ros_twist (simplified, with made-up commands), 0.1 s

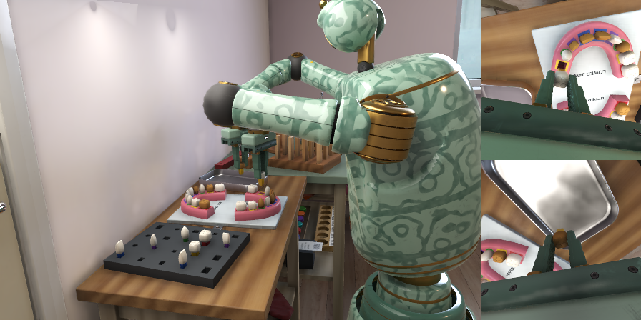R 506 -214 89, 0 0 -100, -65 -76 0, 21. L 414 -86 98, -1 0 -100, 39 92 0, 21. Base. Camera 191 987 432, 25 -93 -26, -97 -24 -5

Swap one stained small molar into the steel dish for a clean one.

right_twist: {linear: {x: 0.001, y: -0.001, z: -0.082}, angular: {x: 0.00, y: 0.00, z: 0.00}}
right_gripper: {position: 0.000}
left_twist: {linear: {x: 0.002, y: 0.002, z: -0.077}, angular: {x: -0.04, y: 0.00, z: 0.00}}
left_gripper: {position: 0.000}
cmd_vel: {linear: {x: 0.000, y: 0.000}, angular: {z: 0.00}}
